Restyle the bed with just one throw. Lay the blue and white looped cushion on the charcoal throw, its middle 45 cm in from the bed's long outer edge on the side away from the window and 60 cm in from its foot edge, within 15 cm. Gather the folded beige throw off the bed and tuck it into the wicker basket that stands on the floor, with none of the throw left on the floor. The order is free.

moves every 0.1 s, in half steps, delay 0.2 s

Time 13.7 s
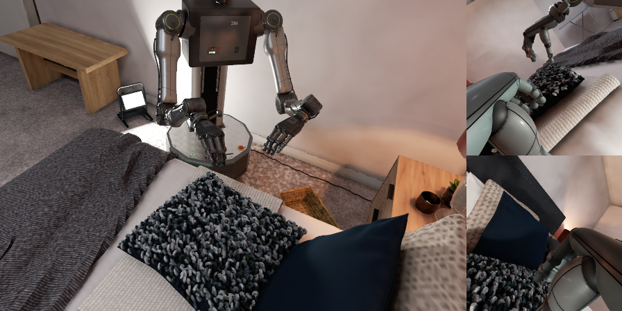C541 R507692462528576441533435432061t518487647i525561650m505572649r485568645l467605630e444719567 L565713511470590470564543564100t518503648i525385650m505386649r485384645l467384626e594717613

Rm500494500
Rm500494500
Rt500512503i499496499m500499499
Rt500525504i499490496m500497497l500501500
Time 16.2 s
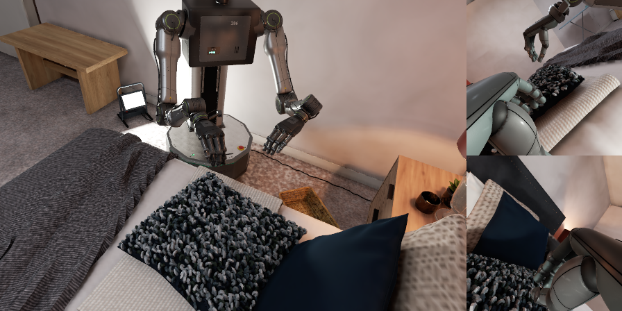C541 R507692462529576441533435432005t518538648i525561649m505561649r486562645l467580630e444719567 L565713511470590470564543564100t518503648i525385650m505386649r485384645l467384626e594717613

R495500532492506501500t500495500i500512500m500512500r500512500l500502500
R495502548490508501500t500491500i500512500m500511500r500510500l500508500
R494504556490508501500t500490500i500511499m500511500r500510500l500510500
R495504564492508501500t500489500i500511500m500511500r500511500l500510500
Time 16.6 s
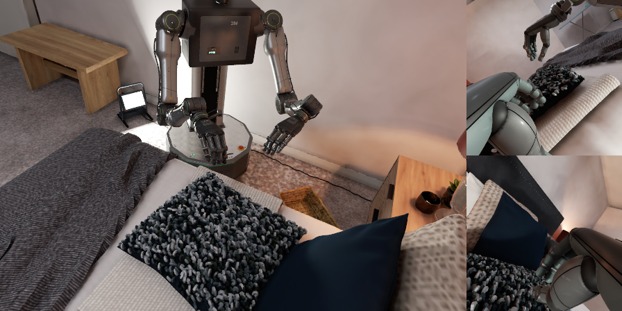C541 R507692464527574439532433433017t518538648i525573650m505573649r485574645l467577630e445720569 L565713511470590470564543564100t518503648i525385650m505386649r485384645l467384626e594717613

R492508568492508499500t500489500i500511500m500511500r500512500l500511500
R492508572494508497500t500489500i500510500m500511500r500511500l500511500
R491508575495508495500t500489500i500510500m500511500r500511500l501509500
R491508575495508493500t500489500i500510500m500510500r500510500l500510500
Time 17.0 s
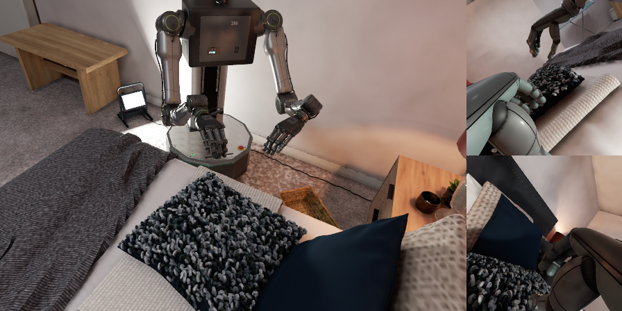C541 R506693474525571434529430435045t518524648i525588649m505588649r485588645l467591630e448727579 L565713511470590470564543564100t518503648i525385650m505386649r485384645l467384626e594717613

R489510575495508493500t500489500i500511500m500510500r500511500l501507500
R490514569495508493500t500489500i500511500m500510500r500511500l501507499
R489516565497506493500t500489500i500511500m500511500r500511500l501507498
R488522555497506493500t500489500i500510500m500511500r500510500l500508498
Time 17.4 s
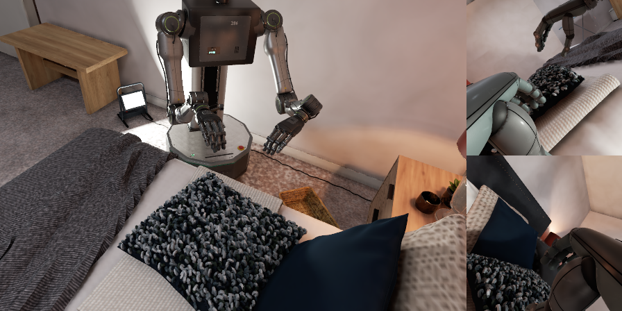C541 R504694486524568431524427436073t518510648i525602649m505601649r485603645l468603630e453733592 L565713511470590470564543564100t518503648i525385650m505386649r485384645l467384626e594717613

R489526545499506494500t500489500i500510500m500511500r500510500l499509497
R491534533499504496500t500489500i500509500m500510500r500510500l499510496
R493542521498504498500t500490499i500507500m500510500r500509500l499510495
R495550509i500504500m500507500r500507500
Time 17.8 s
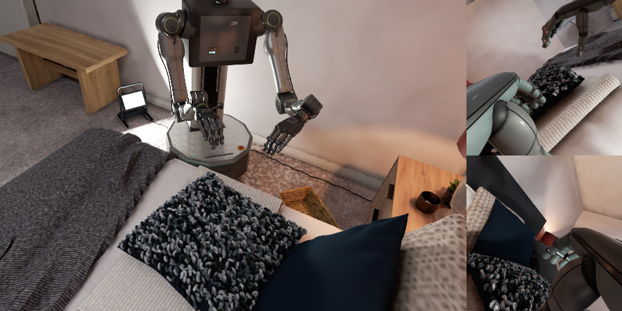C541 R503698494524566429519425436103t518495648i525616649m505616649r485617645l467614627e457738605 L565713511470590470564543564100t518503648i525385650m505386649r485384645l467384626e594717613

R496554499i500504499
R499554494496500499500
R499548492
R499540492494500499500
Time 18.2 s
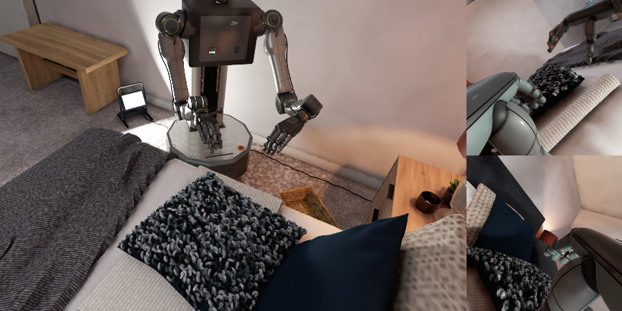C541 R502706495523566428517424437114t518487647i525623649m505624649r485625645l467621624e458740613 L565713511470590470564543564100t518503648i525385650m505386649r485384645l467384626e594717613

R501528494494500499500
R500518498
R500508500
R500502502498500500500
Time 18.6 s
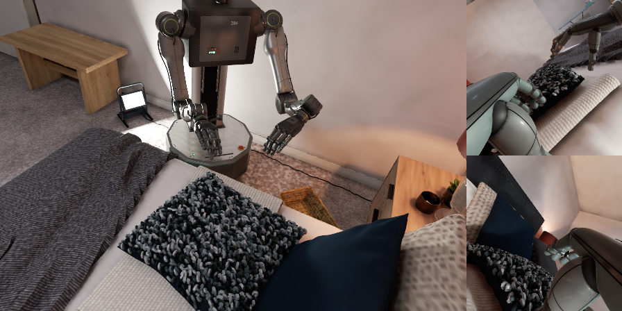C541 R502712494524563426517423439114t518487647i525624648m505624649r485625645l467621624e456741617 L565713511470590470564543564100t518503648i525385650m505386649r485384645l467384626e594717613

hold
hold
hold
R499508496
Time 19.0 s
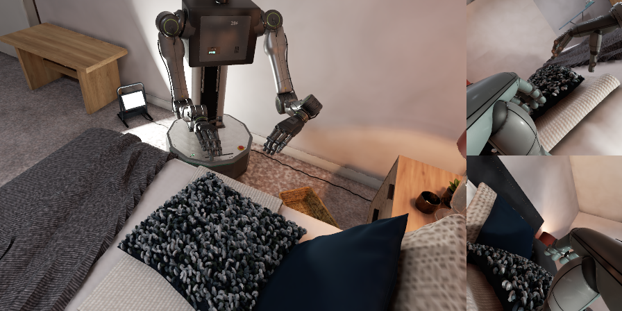C541 R502713494524563426517422440114t518487647i525624648m505624649r485625645l467621624e456741618 L565713511470590470564543564100t518503648i525385650m505386649r485384645l467384626e594717613

R499520492
R500538484498502500500
R501552478498504500500
R504560474498506502500
R504564472498506502500
